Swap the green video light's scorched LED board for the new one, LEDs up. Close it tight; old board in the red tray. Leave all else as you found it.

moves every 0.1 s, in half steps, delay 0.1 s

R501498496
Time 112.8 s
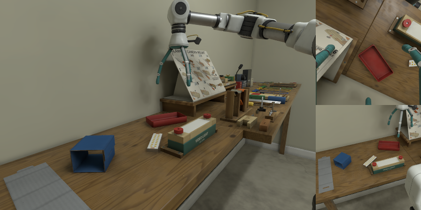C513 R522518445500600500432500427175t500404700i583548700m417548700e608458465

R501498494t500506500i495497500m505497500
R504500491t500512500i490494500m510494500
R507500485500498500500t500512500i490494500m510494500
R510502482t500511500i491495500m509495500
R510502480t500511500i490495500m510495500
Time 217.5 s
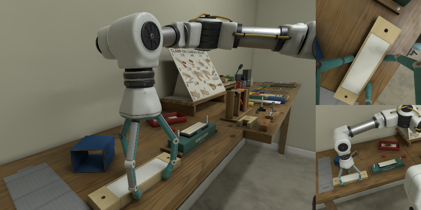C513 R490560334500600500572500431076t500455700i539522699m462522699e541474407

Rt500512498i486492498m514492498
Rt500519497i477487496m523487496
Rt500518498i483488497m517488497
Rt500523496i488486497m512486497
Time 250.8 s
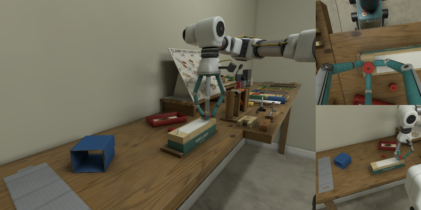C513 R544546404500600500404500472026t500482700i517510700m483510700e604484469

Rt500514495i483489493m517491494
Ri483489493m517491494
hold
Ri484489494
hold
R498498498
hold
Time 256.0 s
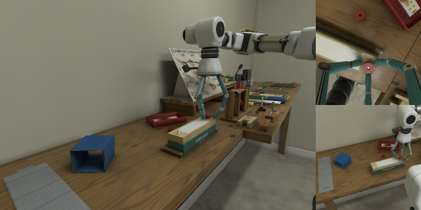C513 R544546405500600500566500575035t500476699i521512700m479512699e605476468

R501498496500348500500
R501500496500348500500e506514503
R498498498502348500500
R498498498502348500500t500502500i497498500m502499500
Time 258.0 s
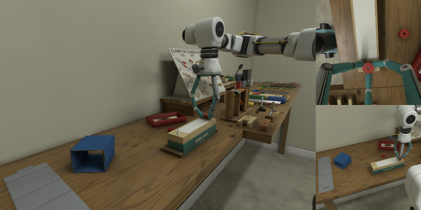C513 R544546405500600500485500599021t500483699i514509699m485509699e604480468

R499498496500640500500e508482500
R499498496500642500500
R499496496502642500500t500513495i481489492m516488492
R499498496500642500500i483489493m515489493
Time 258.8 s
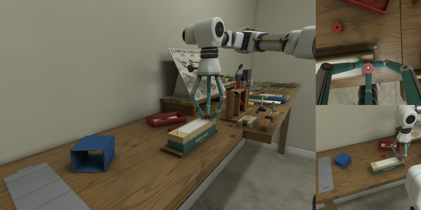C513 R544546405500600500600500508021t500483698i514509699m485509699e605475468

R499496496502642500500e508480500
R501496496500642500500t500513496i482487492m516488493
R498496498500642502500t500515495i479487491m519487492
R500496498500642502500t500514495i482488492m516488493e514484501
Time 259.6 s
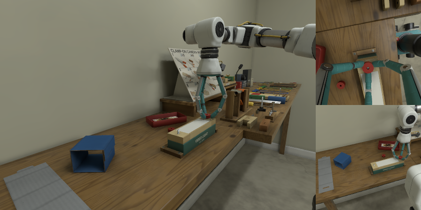C513 R544546405500600500506500400021t500482698i514508699m485508699e606469467

R500496498500590500500
R500496498500556500500
R500496498500520500500t500506498i491496497m506494497
R500496498500490500500t500499500i499501500m499499500
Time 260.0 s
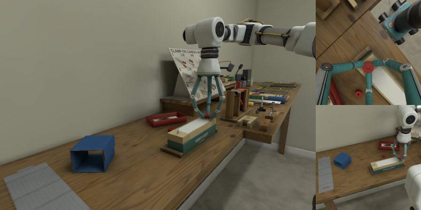C513 R544546405500600500460500408021t500482698i516507699m487510699e606466466

R500496498500480500500i500501500m498499500
Rt500499500i500501500m498500500
Rt500498500i501501500m498500500
Rt500497500i501501499m497501500
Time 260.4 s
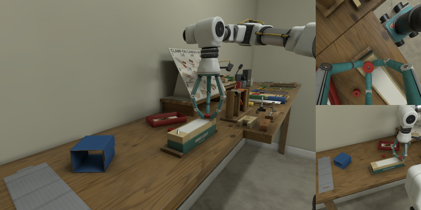C513 R544546405500600500467500405025t500481699i517509700m484510699e606466467

Rt500494500i506504499m494503500
Ri505504500
Rt500497501
Rm498500501
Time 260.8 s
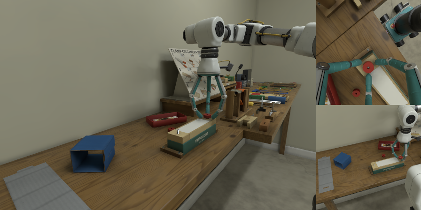C513 R544546405500600500468500405039t500474699i522513699m478513699e607466467

R501500496
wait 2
R501480496
R499462496500492500500
R488448498500456500500
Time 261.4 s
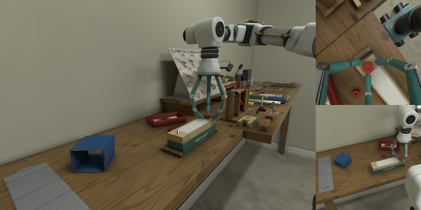C513 R544545405500600500468500405039t500474700i522513700m477513700e606466467

R476448499502414500500
R459456502502384500500e477500493
R446468504502372500500e469506494
R440480507500368500500e461512492
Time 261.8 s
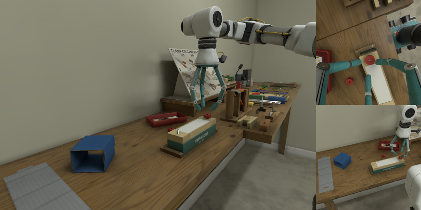C513 R540537405500600500506500400039t500474700i522513700m477513700e605464466

R435492508500366498500
R433504507500364500500
R436512506502364500500
R438520504502366502500
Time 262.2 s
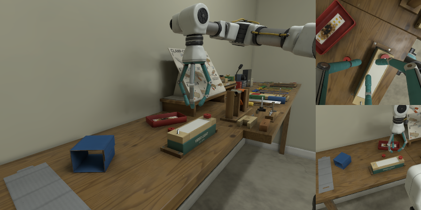C513 R530535407501600500574499433039t500474700i522513700m477513700e597467464

R442526505502366502500
R446534506500366500500
R450540505500364500500e471534492
R454546505500366500500
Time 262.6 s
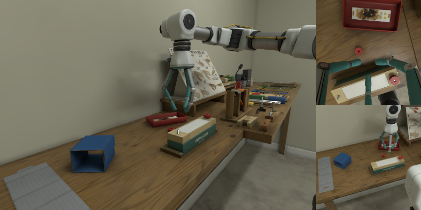C513 R521539408500600500600500495039t500474700i522513700m477513700e589473462

R461552503500366502500
R469554502500368502500
R475554501500378502500
R485538501502414502500
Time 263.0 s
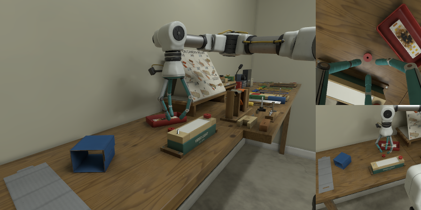C513 R513548409501600500568500573039t500474700i522513700m477513700e585479460

hold
R498504498502484500500
R501498496500496500500
hold
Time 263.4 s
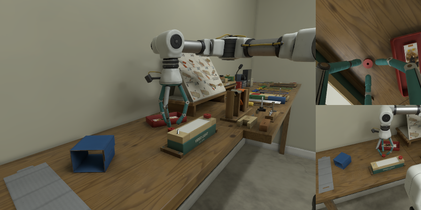C513 R511553410500600500537500593039t500474700i522513700m477513700e583483460

hold
R501514496t500503499i497498499m504498499
R501530496t500508498i491495497m510495497
R501540496t500502499i497498499m503498499
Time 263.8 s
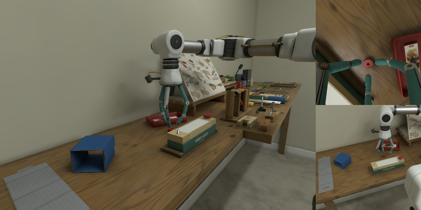C513 R511554409500600500536500593035t500476699i521512699m479512699e583483460

R499536496t500500501i500500501m500500501
R501522496t500502502i500500502m501499502
R501510496t500503501i498499501
Rt500505500i496498500m504498500
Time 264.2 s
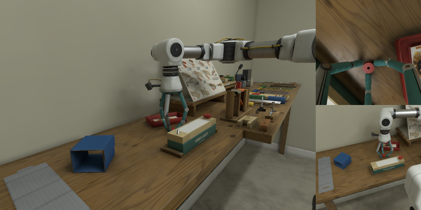C513 R511560409500600500536500593030t500478700i518511699m482510699e583486460

Rt500502499i499499499m502499499
Rt500509497i490494497m511494496
Rt500515495i481489493m520489492
Rt500519493i476486490m525486489
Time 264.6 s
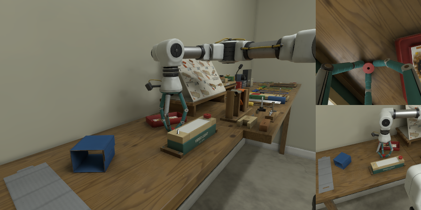C513 R511560409500600500536500593023t500483699i516509699m485509699e583487460

hold
Ri477488490
Rm524485489
Rt500516495
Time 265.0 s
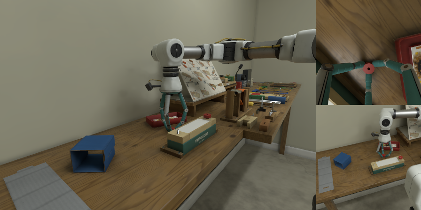C513 R511560409500600500536500593021t500484698i515509699m485509699e583487460

hold
hold
R500486498
R501470496500494500500
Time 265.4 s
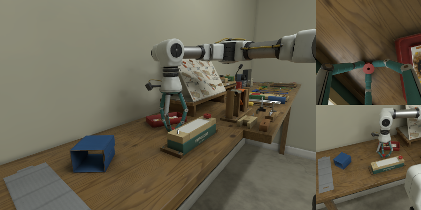C513 R511560409500600500536500593021t500484698i515509699m485509699e583487460

R500438490500466500500
R500412478500432500500i477489490
R502396449500402500500
R505392422500384500500e467446473
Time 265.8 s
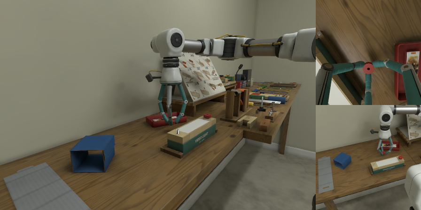C513 R511550408500600500513500599021t500484698i514509698m485508699e583483460

R507408391500374498500
R506426373502372500500
R507450369500378500500
R508468375500390500500
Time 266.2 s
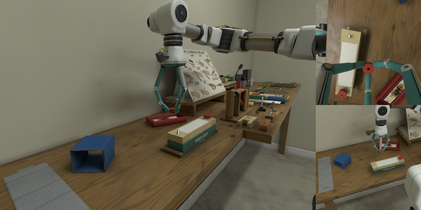C513 R512535390500600500445500583021t500484698i514509698m484508699e575474453

R509482392500406498500
R507490412500426500500
R503496444500452500500
R501498472i478489491m525487489
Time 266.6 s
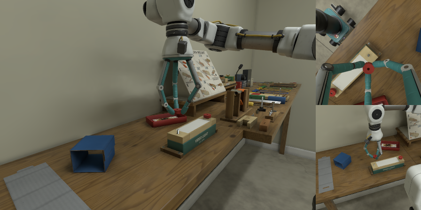C513 R513532374500600500412500547021t500484698i514509698m484508699e565473444

hold
hold
hold
R501512494
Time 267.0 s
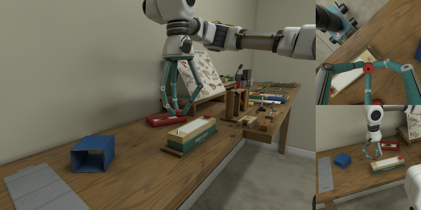C513 R513532371500600500407500538021t500484698i514509698m485508699e563473443

R500526490
R500542490
R500546492
R501540496
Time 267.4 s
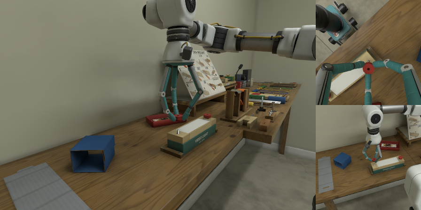C513 R513537370500600500407500538021t500484698i514509698m485508699e562475442

R500532498500492500500
R500520498500452500500i477489491m526487489
R503514496500406500500
R502508498500370500500
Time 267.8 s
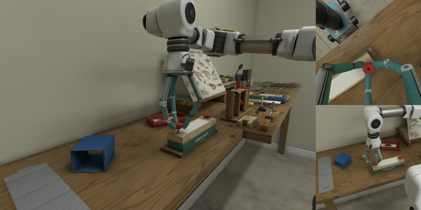C513 R513542370500600500403500525021t500484698i514509698m485509699e562479443

R502504498500364500500
R500502498500400500500
R500502498500444500500
hold
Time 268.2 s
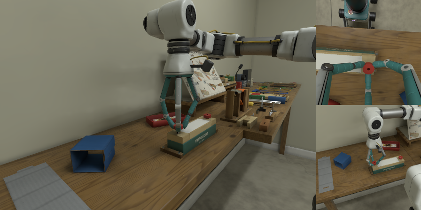C513 R513543370500600500409500458021t500484698i514509698m485509699e562482443

hold
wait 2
R501500496
R501504496t499515496m527488489
R501506496
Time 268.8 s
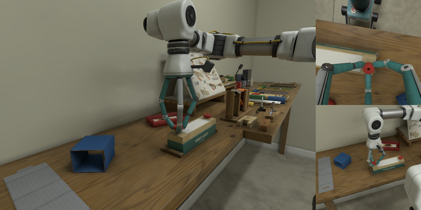C513 R513544370500600500412500453021t500484698i514510698m485509699e562482443

R501506496500508500500
R498504498500548500500e504494503
R498502498500594500500
R496500497500628500500
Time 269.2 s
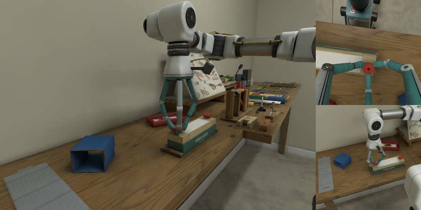C513 R513545370500600500410500456021t500484699i514510698m485509699e562482443

R496498497500642500500t499515495m527486488
R496498499500646500500
R498498500500648500500
R498498498500648500500
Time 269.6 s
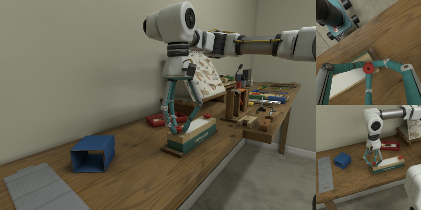C513 R513545370500600500406500535021t500484699i515509699m486509699e562480443

R500498498500648500500
R500498498500648500500t499515494i475491490m526486488
R500498498500648500500e506484503
R500498498500648500500
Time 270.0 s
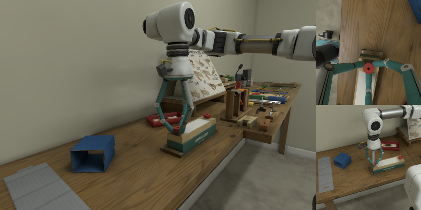C513 R513545370500600500465500594021t500484699i515509699m486509699e562478443

R500498498500648500500
R501498496500648500500
R501498496500648500500
R501498496500648500500t499510498i485493495m518489493
